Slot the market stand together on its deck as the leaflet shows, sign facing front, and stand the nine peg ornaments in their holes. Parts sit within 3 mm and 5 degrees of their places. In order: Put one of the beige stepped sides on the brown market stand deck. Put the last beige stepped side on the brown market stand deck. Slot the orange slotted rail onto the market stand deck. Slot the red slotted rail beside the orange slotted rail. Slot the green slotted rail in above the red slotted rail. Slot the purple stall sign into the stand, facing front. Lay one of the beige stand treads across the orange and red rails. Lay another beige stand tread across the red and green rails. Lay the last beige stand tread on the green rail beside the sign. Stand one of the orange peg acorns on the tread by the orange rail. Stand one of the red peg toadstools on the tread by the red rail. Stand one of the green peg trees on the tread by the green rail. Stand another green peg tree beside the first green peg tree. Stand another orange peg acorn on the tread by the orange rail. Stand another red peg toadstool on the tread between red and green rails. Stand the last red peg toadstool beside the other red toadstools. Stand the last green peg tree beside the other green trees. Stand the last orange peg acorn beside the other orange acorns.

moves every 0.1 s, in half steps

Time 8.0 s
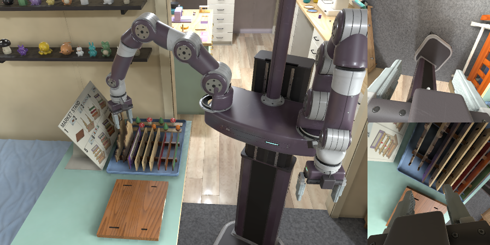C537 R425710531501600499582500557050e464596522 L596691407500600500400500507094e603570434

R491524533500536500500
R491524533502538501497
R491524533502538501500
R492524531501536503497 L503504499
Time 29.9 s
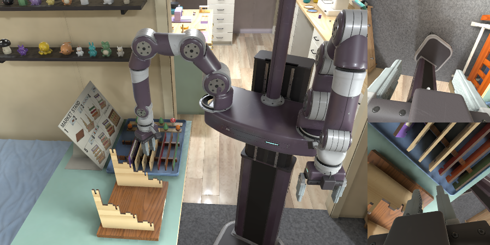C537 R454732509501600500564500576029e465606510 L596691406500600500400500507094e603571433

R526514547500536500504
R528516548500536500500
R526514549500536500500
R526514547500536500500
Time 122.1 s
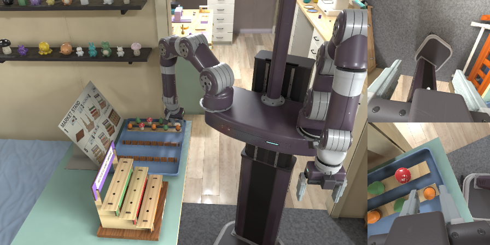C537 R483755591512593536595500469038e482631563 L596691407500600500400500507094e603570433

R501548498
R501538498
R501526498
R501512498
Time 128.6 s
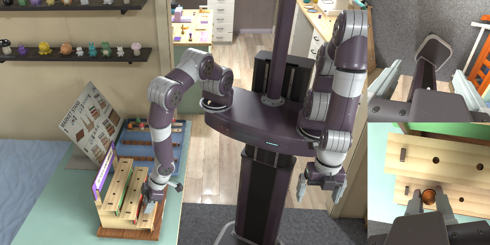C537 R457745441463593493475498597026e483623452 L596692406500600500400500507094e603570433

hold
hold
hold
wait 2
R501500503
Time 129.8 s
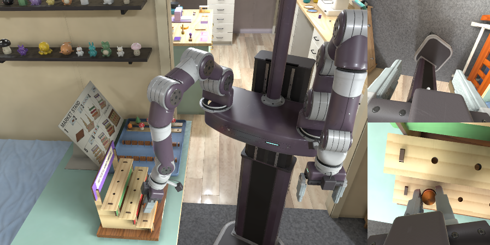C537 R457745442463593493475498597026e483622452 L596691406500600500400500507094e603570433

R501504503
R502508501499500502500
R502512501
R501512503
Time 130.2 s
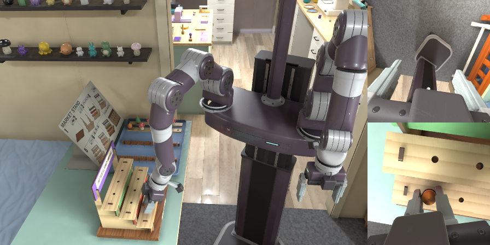C537 R457746442462592492475498597026e484624452 L596691406500600500400500507094e603570433

R501510503
hold
hold
hold
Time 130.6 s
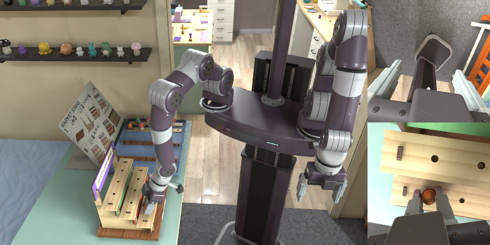C537 R457747442462592492475498597026e484625452 L596691406500600500400500507094e603570433

R501504503500500500512
hold
hold
hold
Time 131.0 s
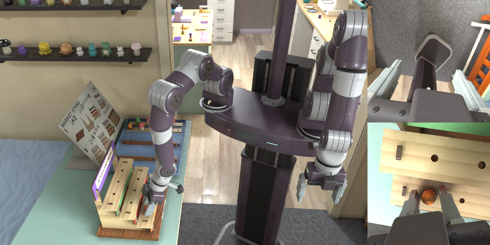C537 R457748442462592493475498597038e484625452 L596691406500600500400500507094e603570433

R500490500
R499466502
R502444511500502500500
R504428531500510500500
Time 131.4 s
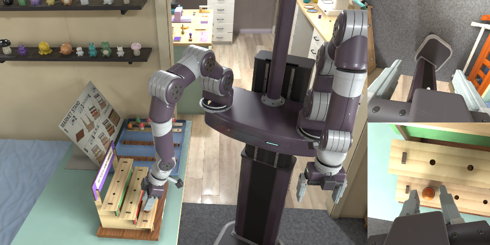C537 R457738443462592493477498597038e484618453 L596692406500600500400500507094e603570433

R507432559502518501503
R508466589502528501500
R510498609501534503500
R510512615501536503500
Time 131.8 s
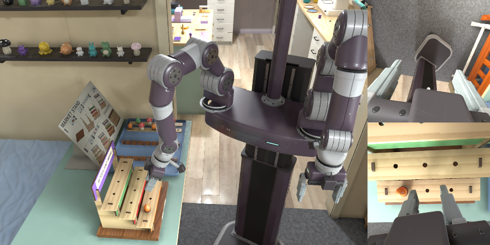C537 R459732462460592501497498600041e483609461 L596691406500600500400500507094e603570433

R511514618501538503500
R511512618501538503500
R513512616504538501503
R513512616504538501500
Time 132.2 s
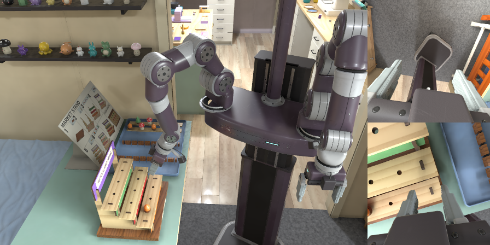C537 R461734487461591513525497597044e477612473 L596691406500600500400500507094e603570432

R513512616503536503500
R513512616501536503500
R513512616501538503500
R513512616503538503500
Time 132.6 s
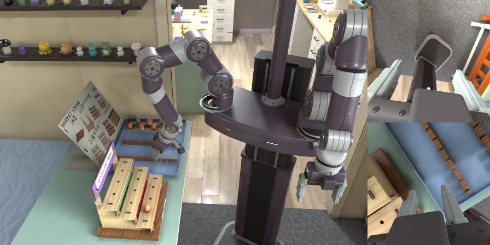C537 R463736512465591523550497587044e469616492 L596691406500600500400500507094e603570432

R513512616503538503503
R515512617503538503500
R516512615504536501500
R516512615504536501500
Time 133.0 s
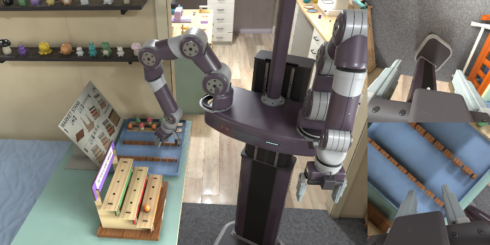C537 R466739536471590533571497570047e467619518 L596691406500600500400500507094e603570432

R516512615503538503500
R515510613503538503500
R516510615504538501503
R517512611502536501500
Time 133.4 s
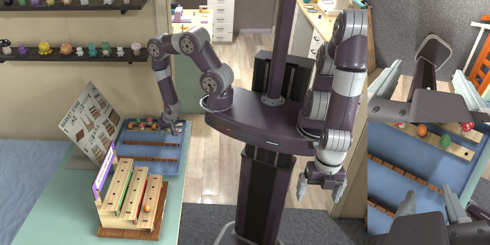C537 R469741561480589540588498548050e474621539 L596691407500600500400500507094e603570432

R517510613502538501500
R517510611504538501500
R517510611504538501500
R515510611502538501500
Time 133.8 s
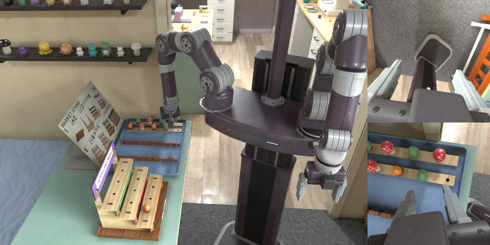C537 R472743585491589545597499522050e480623553 L596691407500600500400500507094e603570432

R516510609502536501503
R515510600502534501500
R512510582501528503500
R509516549502516501500
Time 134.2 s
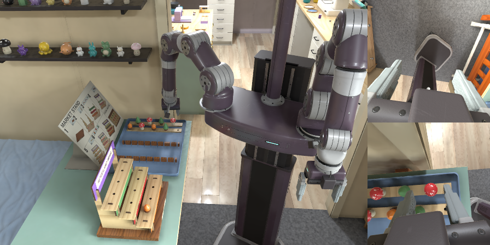C537 R475746605500589546600500500053e484627564 L596691407500600500400500507094e603570432

R504518518502508501500
R503512505
hold
R501500498
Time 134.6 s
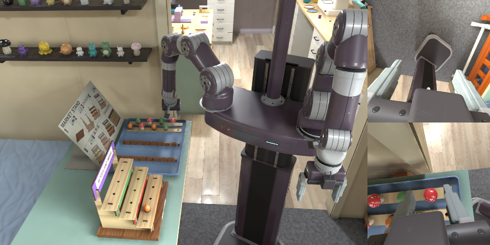C537 R475748606501588547600500498053e485629565 L596691407500600500400500507094e603570432

hold
R501508498500500500493
R501524498
R501540496500500500497
R501546498
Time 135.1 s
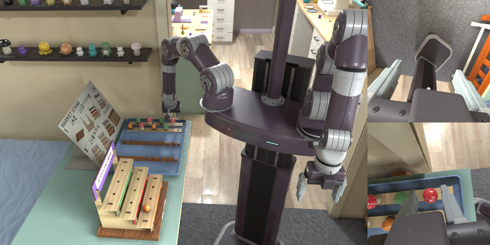C537 R475751606501588547600500498043e484634566 L596691407500600500400500507094e603570433

R501544498
R501534498
R501520498
R501508498
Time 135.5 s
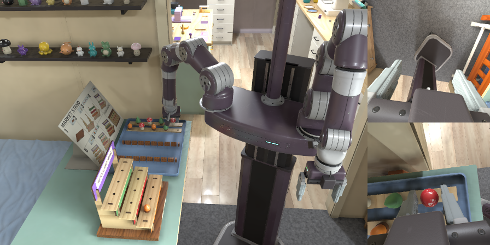C537 R475760606501588547600500498043e484641566 L596691407500600500400500507094e603570433

hold
hold
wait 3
R501500496
hold
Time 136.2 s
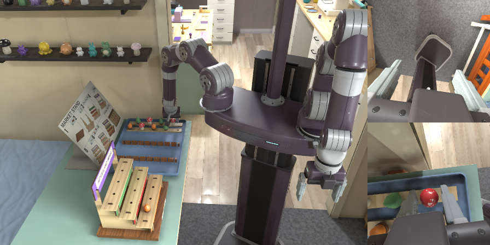C537 R475760606501588547600500498043e484641566 L596691407500600500400500507094e603570433

R501502496
hold
hold
R501500498502500501460
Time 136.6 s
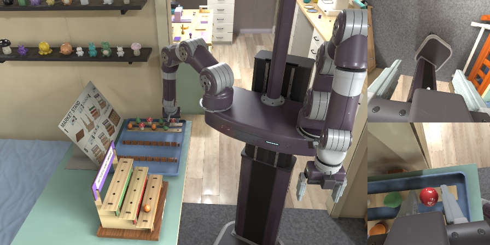C537 R475760605501588547600500498043e484641566 L596691407500600500400500507094e603570433

R501500498502500501460
R501500498500500500462
hold
R503492499
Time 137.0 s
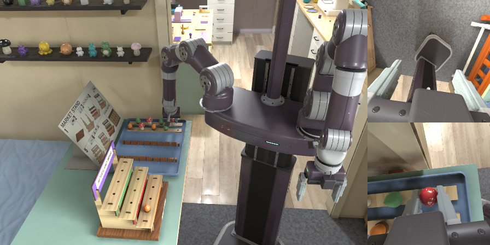C537 R475760605501588547600500498030e484641566 L596691407500600500400500507094e603570432

R503468499
R502440494500498500500
R501416485500496500500
R498410468501492498500
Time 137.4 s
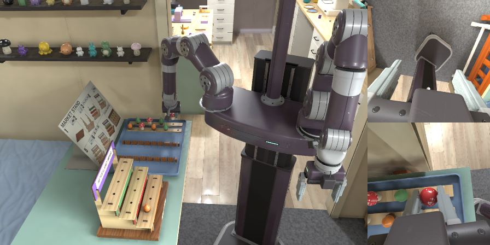C537 R475748604500588547600501500030e484629564 L596691407500600500400500507094e603570432

R496428437501482498500
R494454411500474500500
R491476396498468499500
R490490391498466499500
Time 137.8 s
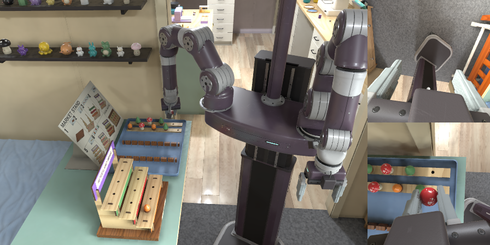C537 R473736587492588547598500517030e483616554 L596691407500600500400500507094e602570433

R491494389500466500500
R492496387499466502500
R490496385497466501500
R490494387498466499500
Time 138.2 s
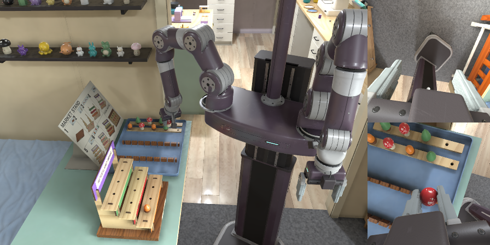C537 R471734563481588543591499541030e478614541 L596691407500600500400500507094e602570433

R492494387498466499500
R492496387497466501500
R492494385499464502500
R492494385499464502500
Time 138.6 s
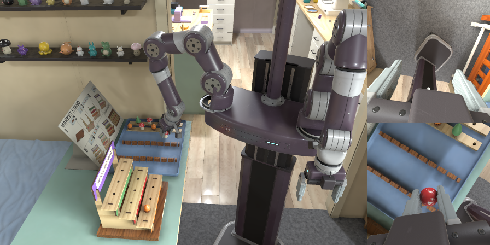C537 R470732542472588538580499560030e472614522 L596691406500600500400500507094e602570433

R494494386497466501500
R494494386498466499500
R492494385498464499500
R490496387498464499500
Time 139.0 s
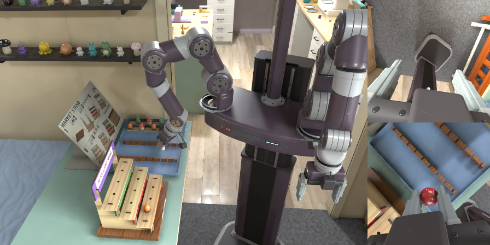C537 R468730518463588530562499578030e472613494 L596691406500600500400500507094e602570433

R487496388498466499500
R481494388498466499500
R476492390498466499500
R469494390498466499500
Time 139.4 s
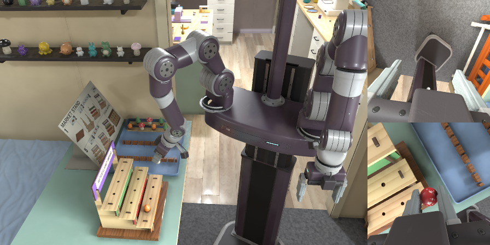C537 R464729494457588520541499591031e480610474 L596691406500600500400500507094e602570433

R465494391498466499500
R462494394498466499500
R455492396498466499500
R452492397498468499500
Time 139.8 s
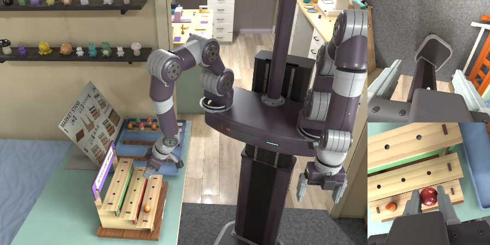C537 R455727468454588508514499599031e483607465 L596691406500600500400500507094e602570433

R450492399498468499500
R453494402497468501500
R457500409497470501500
R467510430498478499500
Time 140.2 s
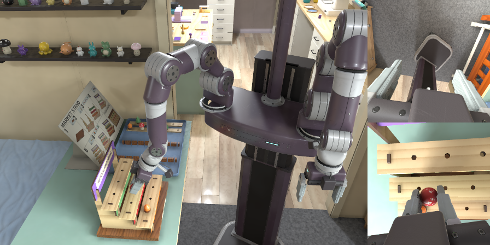C537 R446726450453588498494499600031e482607460 L596691406500600500400500507094e603570433

R481520462498488499500
R495522490
R500514500
hold
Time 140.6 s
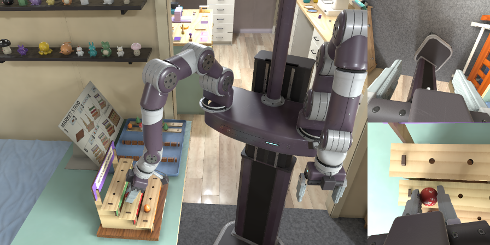C537 R442730442454589494486500599031e480611458 L596691406500600500400500507094e603570433

hold
R502500501
hold
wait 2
R503502505
